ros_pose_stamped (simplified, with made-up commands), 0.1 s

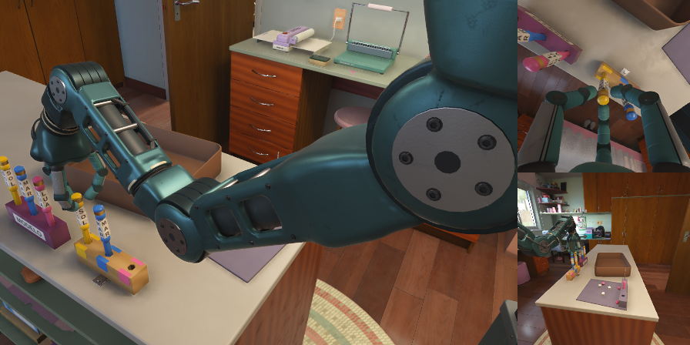R 609 -202 165, 1 0 -100, -99 17 -1, 26, tips 0 -21 152, 18 10 152, -19 11 152. Base. Camera 158 244 614, 20 -80 -56, -96 -28 6
pose: {position: {x: 0.6090, y: -0.2015, z: 0.1645}, orientation: {x: -0.646, y: 0.764, z: -0.003, w: 0.003}}
gripper: {position: 0.0258}
thumb: {thumb_x: 0.0000, thumb_y: -0.0212, thumb_z: 0.1523}
index: {index_x: 0.0180, index_y: 0.0104, index_z: 0.1521}
middle: {middle_x: -0.0187, middle_y: 0.0108, middle_z: 0.1520}
base: {forward: 0.0000, left: 0.0000, turn_left: 0.000}

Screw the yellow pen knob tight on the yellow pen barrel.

pose: {position: {x: 0.6082, y: -0.2015, z: 0.1655}, orientation: {x: -0.652, y: 0.758, z: -0.001, w: 0.001}}
gripper: {position: 0.0170}
thumb: {thumb_x: 0.0000, thumb_y: -0.0183, thumb_z: 0.1513}
index: {index_x: 0.0145, index_y: 0.0084, index_z: 0.1511}
middle: {middle_x: -0.0157, middle_y: 0.0088, middle_z: 0.1510}
